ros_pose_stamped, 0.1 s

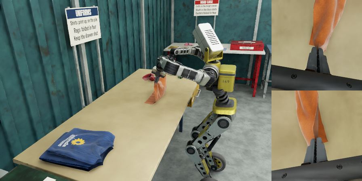R 461 -133 1015, 30 43 -85, 94 1 34, 3. L 460 116 1015, 34 -17 -93, -94 0 -34, 3. Base. Camera -102 1711 1620, 40 -84 -37, -91 -41 -5
right_pose: {position: {x: 0.4614, y: -0.1331, z: 1.0147}, orientation: {x: -0.650, y: -0.710, z: -0.268, w: 0.034}}
right_gripper: {position: 0.0026}
left_pose: {position: {x: 0.4596, y: 0.1161, z: 1.0145}, orientation: {x: -0.685, y: 0.703, z: -0.180, w: 0.064}}
left_gripper: {position: 0.0025}
base: {forward: 0.0000, left: 0.0000, turn_left: 0.000}

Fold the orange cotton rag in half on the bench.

right_pose: {position: {x: 0.4416, y: -0.1338, z: 1.0046}, orientation: {x: -0.659, y: -0.708, z: -0.249, w: 0.056}}
right_gripper: {position: 0.0054}
left_pose: {position: {x: 0.4393, y: 0.1154, z: 1.0040}, orientation: {x: -0.690, y: 0.705, z: -0.159, w: 0.040}}
left_gripper: {position: 0.0031}
